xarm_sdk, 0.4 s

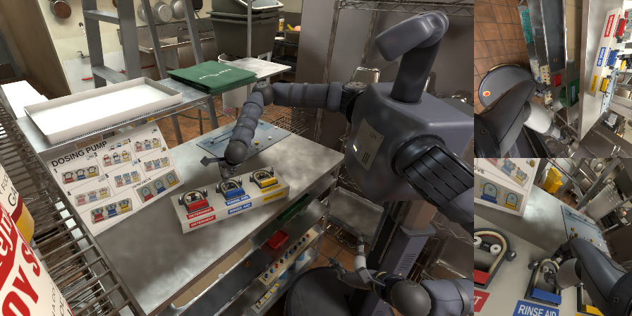R 538 -176 98, 0 0 -100, 25 -97 0, 15, tips 15 27 125, 15 71 126, 6 43 74, -10 40 65, -21 39 57. L 194 176 101, -13 -99 -5, -51 3 86, 96, tips 15 12 123, 21 -106 124, 4 -106 125, -13 -107 122, -28 -104 102. Base. Camera 531 671 771, -4 -83 -56, -100 6 -1
right.set_servo_cartesian([538.5, -176.4, 98.1, 179.9, 0.0, 14.5])
right.set_gripper_position(137)
right.move_thumb(15.1, 26.6, 124.8)
right.move_index(15.2, 70.8, 125.6)
right.move_middle(6.4, 43.4, 73.6)
right.move_ring(-9.9, 40.1, 65.4)
right.move_little(-21.3, 39.4, 57.2)
left.set_servo_cartesian([193.8, 176.0, 101.4, 93.3, -30.7, -9.5])
left.set_gripper_position(850)
left.move_thumb(15.1, 12.0, 123.1)
left.move_index(21.1, -105.7, 124.2)
left.move_middle(4.0, -106.2, 125.3)
left.move_ring(-12.5, -106.9, 121.5)
left.move_little(-28.1, -104.4, 102.2)
base.move(0.0, 0.0, 0.0)

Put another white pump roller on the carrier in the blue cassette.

right.set_servo_cartesian([505.8, -247.3, 94.8, 179.8, -0.1, 16.4])
right.set_gripper_position(119)
right.move_thumb(15.1, 26.8, 124.8)
right.move_index(15.0, 66.6, 125.8)
right.move_middle(5.8, 43.2, 73.4)
right.move_ring(-10.2, 39.6, 66.1)
right.move_little(-21.7, 39.5, 58.6)
left.set_servo_cartesian([193.4, 175.6, 101.5, 93.4, -30.7, -9.5])
base.move(0.0, -0.1, 0.0)
